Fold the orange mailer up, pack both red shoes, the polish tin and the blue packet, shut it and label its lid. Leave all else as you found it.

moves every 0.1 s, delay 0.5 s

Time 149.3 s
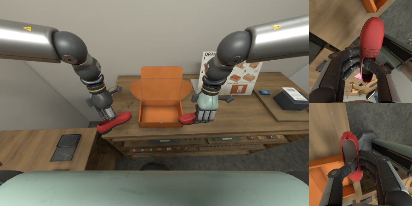C553 R552607304501597474500474403000t500488644i523504645m500503645r477505646e611505286 L451607305508596472570475434000t500507643i523491645m500493645r477495646e388509285 E500553

L550502517506519497500e549494523
L549501516506519497500e551494519
L549501516506520498500e552496516
L549502517505520498500e552499513
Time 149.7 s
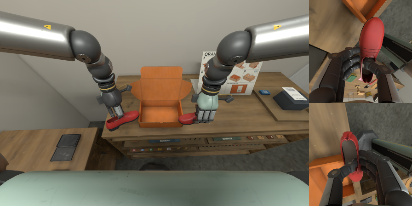C553 R552607304500597474500474403000t500488644i523504645m500503645r477505646e610505286 L465608310505597476556477420000t500507643i523491645m500493645r477495646e400507294 E500553

L550502518505519498500
L549503517505518498500
L547509516504514499500
L542517513503508500500
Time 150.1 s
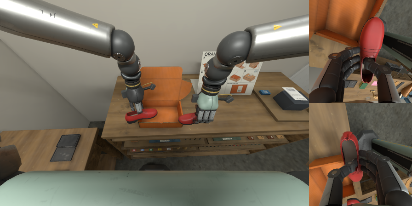C553 R552607304500597474500474403000t500488644i523504645m500503645r477505646e610505286 L486609318502598483529483406000t500507643i523491645m500493645r477495646e422504302 E500553

L524531506
L508546499501501499500
L499551497
L497548498
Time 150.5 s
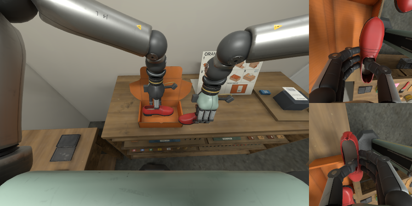C553 R551607304500597474500474403000t500488644i523504645m500503645r477505646e610505286 L508612326500599488503488401000t500507643i523491645m500493645r477495646e445506306 E500553

L498534498
L499520498
L500507499
L499503499
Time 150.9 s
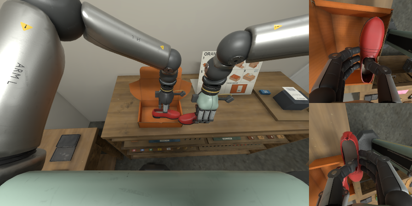C553 R551607304500597474500474403000t500488644i523504645m500503645r477505646e609505286 L515630328499599489500489401000t500507643i523491645m500493645r477495646e454517311 E500553

L498501499
hold
hold
hold
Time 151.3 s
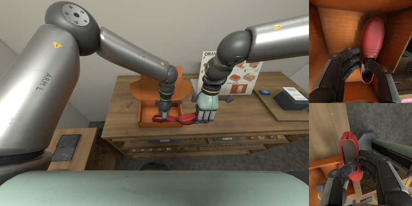C553 R551607304500597474500474403000t500488644i523504645m500503645r477505646e610505285 L515641328500599490500490401000t500507643i523491645m500493645r477495646e456524313 E500553

hold
hold
L498498498
L497498498
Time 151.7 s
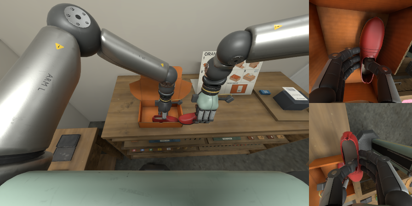C553 R551607304500597474500474403000t500488644i523504645m500503645r477505646e610505286 L515641328500599490500490401000t500507643i523491645m500493645r477495646e456524313 E500553

hold
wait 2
Lt500491496i500507498m500506498r500505498
Lt500499500i500501500m500501500r500501500
Lt500501500i500499500m500499500r500499500
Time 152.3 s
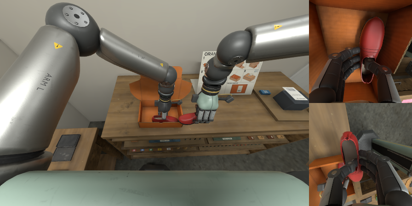C553 R551607304500597474500474403000t500488644i523504645m500503645r477505646e610505286 L514641327500599490500490401000t500507643i523491645m500493645r477495646e456524313 E500553

hold
Lt500500499i500499499m500499499r500499499
Lt500500499i500499500m500499500r500499500
Lt500503499i500496500m500496500r500496500
Lt500503499i500496500r500495500
Lr500497500
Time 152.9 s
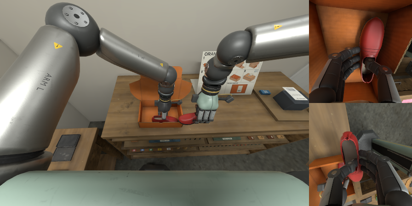C553 R551607304500597474500474403000t500488644i523504645m500503645r477505646e610505286 L514641327500599490500490401001t500510645i523490646m500491646r477493646e456524313 E500553

Lt500503500m500498500r500496500
L499497499t500503501i500500501m500498501
L499493499i500500501r500497501
L499484499t500502501i500500501m500498501
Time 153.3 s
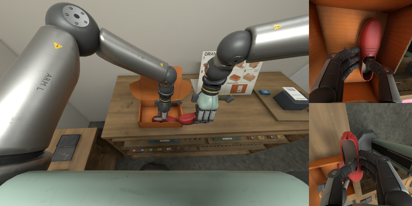C553 R551607304500597474500474403000t500488644i523504645m500503645r477505646e610505286 L514641327500599490500490401006t500512644i523487646m500489646r477490646e456524313 E500553

L499473499
L499465499
L499463499
L498465498
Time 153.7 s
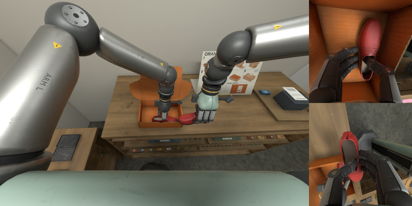C553 R551607304500597474500474403000t500488644i523504645m500503645r477505646e610505286 L514640327500599490500490401011t500515644i523486646m500486646r477486646e456523313 E500553

L496466497
L489468495499497500500
L480474492499492501500
R490500506502500500500 L473481490499480502500
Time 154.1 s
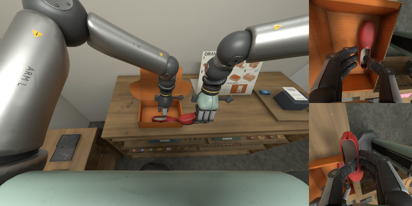C553 R551607304500597474500474403000t500488644i523504645m500503645r477505646e610505286 L514626328500600490500490400013t500516645i523485647m500485647r477485647e453515310 E500553

R474502520505500500500 L469488488499464504500
R462503530506500500500 L465493487498453506500
R459504533507500500500 L465497487498451506500
R461504531508500500500e463499521 L466498487498451506500e467506499
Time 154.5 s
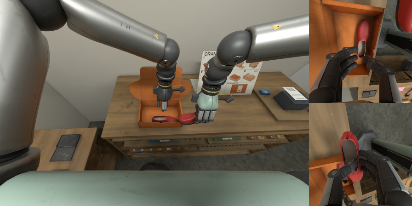C553 R551607304500597474500474403000t500488644i523504645m500503645r477505646e609505286 L510613326500599490506490401013t500516645i523485647m500485647r477485647e446507306 E500553

R461504531508500500500e462499519 L467497486498450507500
R464508530508500501500e464505519 L468496485498450508500
R468516532508499501500e467511520 L467497485498450508500
R479527528506500501500e473518520 L467498487498450508500
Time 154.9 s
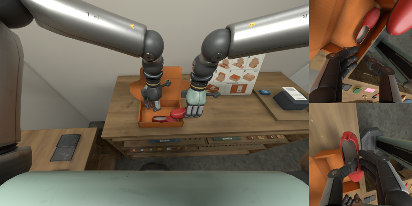C553 R538608316500598482500482402000t500488644i523504645m500503645r477505646e598505295 L496610321500599488564490424013t500516645i523485647m500485647r477485647e430508306 E500553

R490539522e481525520 L467498487498450509500
R499546512501500500500 L468498487498451509500
R502550504 L469497486499450509500e472499484
R502541500 L469497486499451509500e476495481
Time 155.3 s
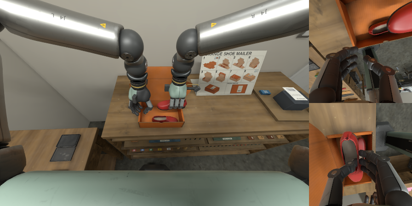C553 R523613330500600492500492400000t500488644i523504645m500503645r477505646e582507303 L482609315500599485599498488013t500516645i523485647m500485647r477485647e415510304 E500553

R501526498e499522508 L469496486498450510500e475500482
R501512498e503516505 L469497486498451510500e474506484
R501506499e504512503 L468497486498451511500e476500480
Re503508502 L475498489498462508500e484495482
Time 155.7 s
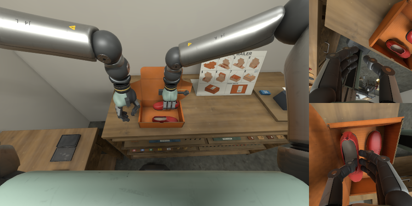C553 R520632336500600494500494400000t500488644i523504645m500503645r477505646e576519311 L468608309500598482580510559013t500516645i523485647m500485647r477485647e401513298 E500553

L489499495499481504500
R501500499 L498499499500495502500
hold
hold
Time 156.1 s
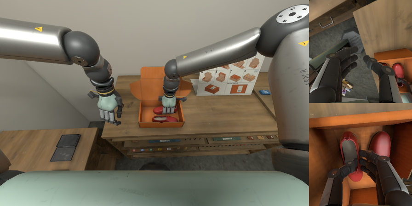C553 R520640337500600495500495400000t500488644i523504645m500503645r477505646e576526314 L454607304500598480517520597013t500516645i523485647m500485647r477485647e389513289 E500553

hold
hold
L502500498
L503500499
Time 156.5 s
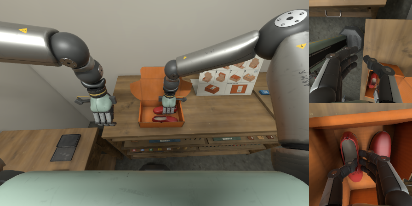C553 R520641337500600495500495400000t500488644i523504645m500503645r477505646e577527314 L450607303500598479500521598013t500516645i523485647m500485647r477485647e387512286 E500553

Rt500519490i500486493m500489494 L502499499
hold
hold
Rt500515493i500490495m500492496r500491496
Rt500505498i500497498m500497499r500497499
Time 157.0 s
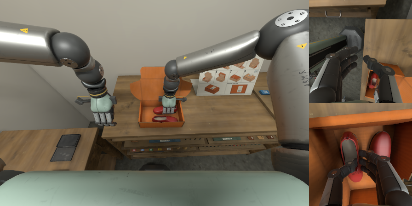C553 R520641337500600495500495400000t500488644i523504645m500503645r477505646e577527314 L451607303500598479500521598013t500516645i523485647m500485647r477485647e388512287 E500553

Rt500499500i500501500m500501500r500501500
hold
Ri500501500m500501500r500501500
Rt500500499m500501500r500501500
Rt500498500i500503500m500503500r500503500
Rt500496500i500504500m500504500r500504500
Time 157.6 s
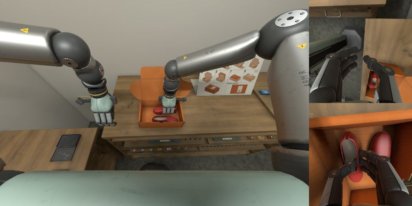C553 R520641337500600495500495400000t500487644i523504645m500503645r477506646e577527314 L451607303500598479500521598013t500516645i523485647m500485647r477485647e388512287 E500553

Rt500496500i500503500m500503500r500503500
Rt500497499i500501500
hold
R501495500
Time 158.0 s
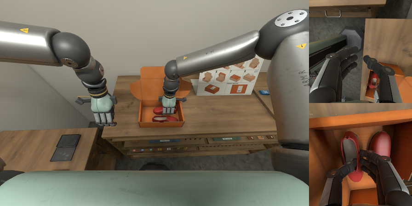C553 R520641337500600495500495400002t500485644i523507646m500505645r477508646e577527314 L451607303500598479500521598013t500516645i523485647m500485647r477485647e388512287 E500553

R501489500
R500478499t500499500
R500467498
R501456498t500500501i500503500m500503500r500503500
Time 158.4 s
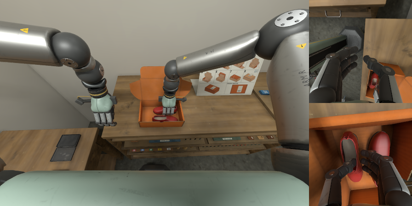C553 R520641337500600495500495400007t500483644i523509646m500508645r477510646e577527314 L451607303500598479500521598013t500516645i523485647m500485647r477485647e388512287 E500553

R503448496t500501501i500505500m500506501r500504500e507469484
R512452486498500500500i500505501
R523461474496500500500t500502501m500504501
R533476465495500500500i500502501m500503501
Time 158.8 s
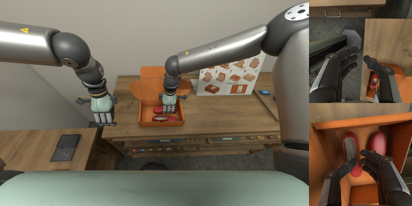C553 R520632337500600495500495400008t500482643i523509646m500508645r477510646e578521311 L451607303500598479500521598013t500516645i523485647m500485647r477485647e388512287 E500553

R538488461494500500500
R539494459494500500500r500501500
R540495457493500500500e538499475
R539495457494500500500
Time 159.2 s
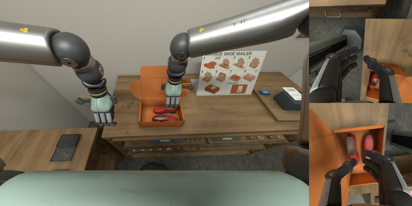C553 R525612331500600493500493400013t500482644i523514646m500513646r477514646e587509303 L451607303500598479500521598013t500516645i523485647m500485647r477485647e388512287 E500553

R535496461494500500500
R522498474
R508499491
hold
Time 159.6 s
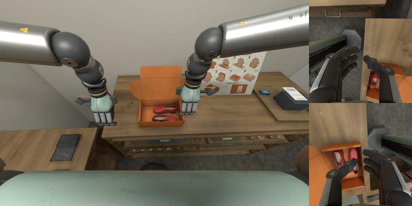C553 R542608314499599484500484401014t500483645i523514647m500515647r477515646e604508293 L451607303500598479500521598013t500516645i523485647m500485647r477485647e387512287 E500553

hold
hold
hold
hold
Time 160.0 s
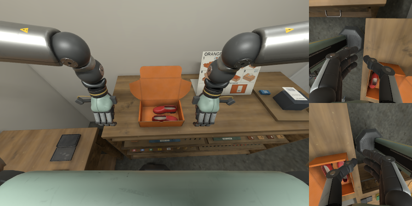C553 R551607303499598480500480402014t500483645i523514647m500515647r477515646e614510285 L451607303500598479500521598013t500516645i523485647m500485647r477485647e387512287 E500553

B500496500
B500490500
R501500499 B500485501
B500480501
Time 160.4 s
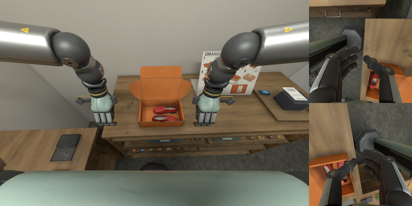C553 R552607303499598479500479402014t500483645i523514647m500515647r477515646e614510285 L451607303500598479500521598013t500516645i523485647m500485647r477485647e388512287 E500553

B500475500
B500470500
B500465501
B500461501
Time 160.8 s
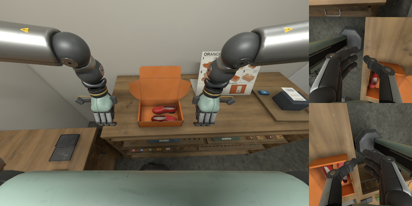C553 R552607303500598479500479402014t500483645i523514647m500515647r477515646e615509285 L451607303500598479500521598013t500516645i523485647m500485647r477485647e389512287 E500553

B500457501
B500454501
B500449501
B500446500
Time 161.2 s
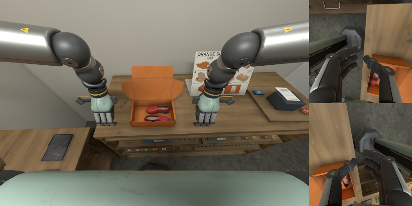C553 R552607303500598479500479402014t500483645i523514647m500515647r477515646e613510285 L451607303500598479500521598013t500516645i523485647m500485647r477485647e386512287 E500553

B500441500
B500440501
B499437502
B499434501
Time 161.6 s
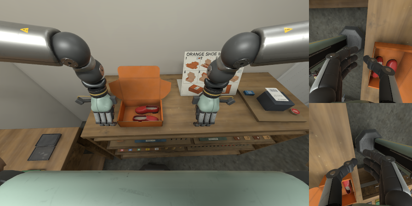C553 R552607303500598479500479402014t500483645i523514647m500515647r477515646e615509285 L451607303500598479500521598013t500516645i523485647m500485647r477485647e388512287 E500553

B500432501
B500429501
B500429502
B500427501
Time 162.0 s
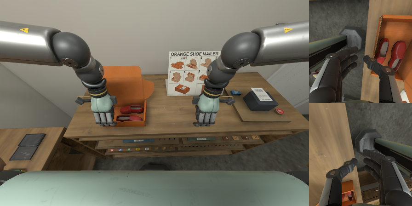C553 R552607303500598479500479402014t500483645i523514647m500515647r477515646e614510285 L451607303500598479500521598013t500516645i523485647m500485647r477485647e388512287 E500553

B500427501
B500425501
B500426502
B500427501
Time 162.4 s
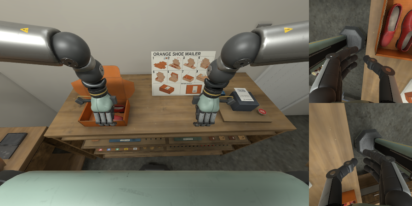C553 R552607303500598479500479402014t500483645i523514647m500515647r477515646e614510285 L451607303500598479500521598013t500516645i523485647m500485647r477485647e388512287 E500553

B500426501
B500426501
B500429502
B500430501
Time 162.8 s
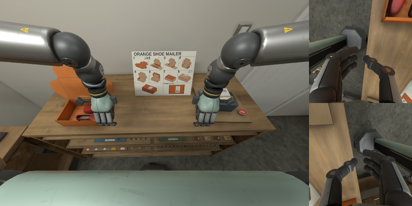C553 R551607303499598479500479402014t500483645i523514647m500515647r477515646e614510285 L451607303500598479500521598013t500516645i523485647m500485647r477485647e387512287 E500553

B500433501
B500435501
B500437501
B500440501
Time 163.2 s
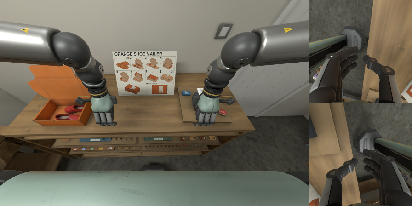C553 R551607303499598479500479402014t500483645i523514647m500515647r477515646e614510285 L451607303500598479500521598013t500516645i523485647m500485647r477485647e387512287 E500553

B500444501
B499447501
B499450501
B500455501
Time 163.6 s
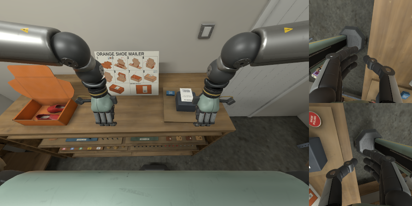C553 R552607303499598479500479402014t500483645i523514647m500515647r477515646e614510285 L451607303500598479500521598013t500516645i523485647m500485647r477485647e388512287 E500553

B500459501
B500464501
B500468501
B500472500
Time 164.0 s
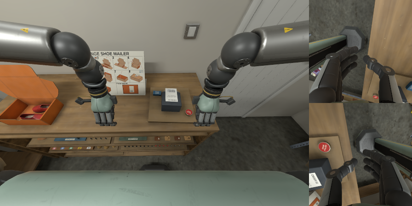C553 R551607303499598479500479402014t500483645i523514647m500515647r477515646e614510285 L451607303499598479500521598013t500516645i523485647m500485647r477485647e387512287 E500553

B500477500
B500482500
B500487501
B500493500
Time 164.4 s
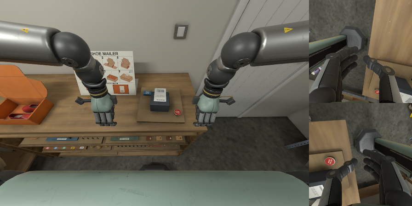C553 R551607303499598479500479402014t500483645i523514647m500515647r477515646e614510285 L451607303500598479500521598013t500516645i523485647m500485647r477485647e387512287 E500553

hold
hold
hold
hold
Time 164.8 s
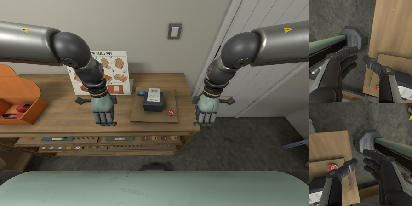C553 R551607303499598479500479402014t500483645i523514647m500515647r477515646e613510285 L451607303499598479500521598013t500516645i523485647m500485647r477485647e387512287 E500553

hold
R498500502i500501500
R485500518503500500500t500496500i500504500m500504500r500504500
R470500535506500500500t500493500i500508500m500507500r500507500
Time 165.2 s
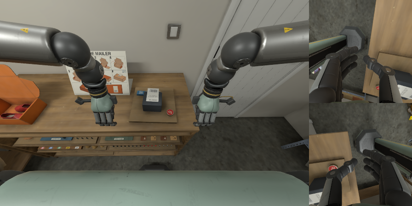C553 R552607303499598479500479402014t500483645i523514647m500515647r477515646e614510285 L451607303500598479500521598013t500516645i523485647m500485647r477485647e388512287 E500553

R463501542508500500500t500490500i500510500m500510500r500510501
R462502544508500500500t500488500i500512500m500512500r500511501e459496525
R463505544508500500500t500487500i500512500m500512500r500512500
R466510540508500500500t500487500i500512500m500512500r500512500
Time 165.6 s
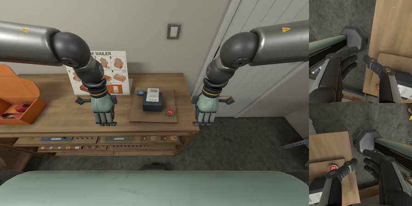C553 R548607307499598481500481402015t500483645i523515647m500515647r477516646e611509288 L451607303500598479500521598013t500516645i523485647m500485647r477485647e387512287 E500553

R476527528508500500500t500487500i500512500m500512500r500512500
R487540514507500500500t500490500i500510500m500510500r500510500
R496529505
hold
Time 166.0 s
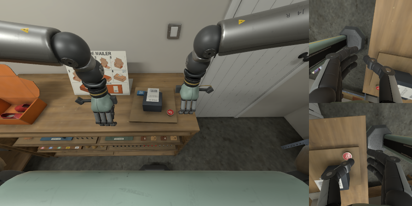C553 R533608326500600491500491400039t500471645i523528647m500528647r477527647e594508299 L451607303500598479500521598013t500516645i523485647m500485647r477485647e388512287 E500553

R501500499
hold
R501502498
R500515499e496507505
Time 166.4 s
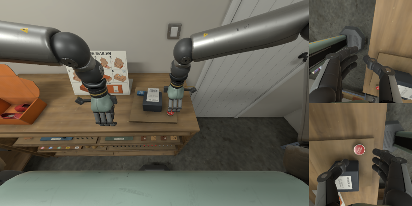C553 R525621334501600499500499400062t500460645i523540647m500540647r477539647e586515306 L451607303500598479500521598013t500516645i523485647m500485647r477485647e388512287 E500553

R499529499e492515510
R499536499e492521512
R500534499
R500525499
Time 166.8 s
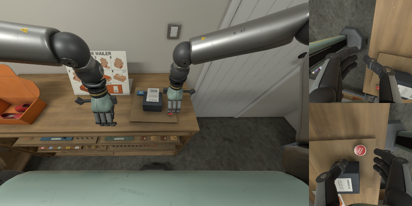C553 R525622335500600500500500400065t500458645i523541647m500541647r477541647e586515307 L451607303500598479500521598013t500516645i523485647m500485647r477485647e388512287 E500553

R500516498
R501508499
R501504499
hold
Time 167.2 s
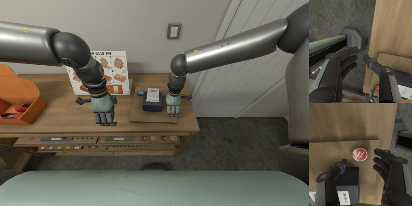C553 R525636335500600500500500400065t500458645i523541647m500541647r477541647e583523311 L451607303500598479500521598013t500516645i523485647m500485647r477485647e388512287 E500553

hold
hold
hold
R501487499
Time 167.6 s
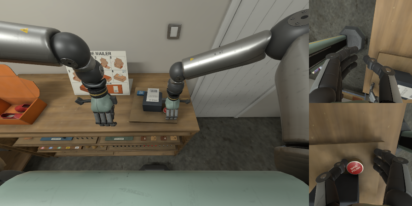C553 R525641335500600500500500400065t500458645i523541647m500541647r477541647e582526313 L451607303500598479500521598013t500516645i523485647m500485647r477485647e388512287 E500553

R501474499
R500465498
R498462500e501477490
R487472509e487485497
R477487516e476496505
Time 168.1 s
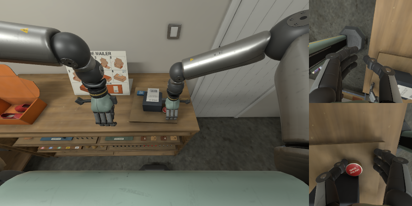C553 R525639335500600500500500400065t500458645i523541647m500541647r477541647e583525312 L451607303500598479500521598013t500516645i523485647m500485647r477485647e388512287 E500553

R483508512e479507509
R494524504
R501532499
R502529498
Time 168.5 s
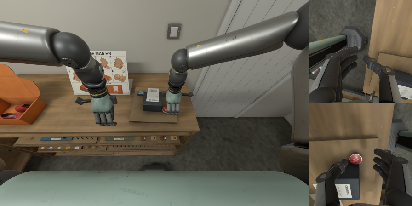C553 R522625337500600500500500400065t500458645i523541647m500541647r477541647e582517309 L451607303500598479500521598013t500516645i523485647m500485647r477485647e387512287 E500553

R501523498
R501515499
R500508499
R500504499
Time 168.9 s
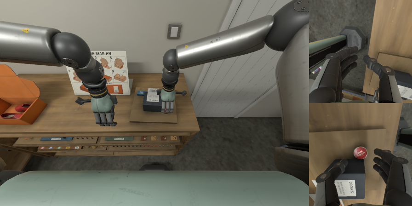C553 R518633340500600500500500400065t500458645i523541647m500541647r477541647e576522312 L451607303500598479500521598013t500516645i523485647m500485647r477485647e388512287 E500553

hold
hold
hold
Rt500503500i500497500m500497500r500497500 Lt500504500i500496500m500496500r500496500
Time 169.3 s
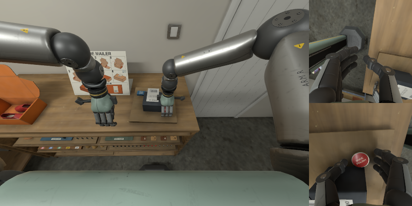C553 R518640340500600500500500400065t500458645i523541647m500541647r477541647e575527314 L451607303500598479500521598013t500516645i523485647m500485647r477485647e388512287 E500553

Rt500507500i500493500m500493500r500493500 Lt500507500i500493500m500493500r500493500
Rt500510500i500490500m500490500r500490500 Lt500510500i500490500m500490500r500490500
Rt500512500i500488500m500488500r500488500 Lt500512500i500489500m500489500r500489500
Rt500512500i500488500m500488500r500488500 Lt500513500i500488500m500488500r500488500
Rt500503499i500498499m500498499r500498499 Lt500512500i500489500m500489500r500489500
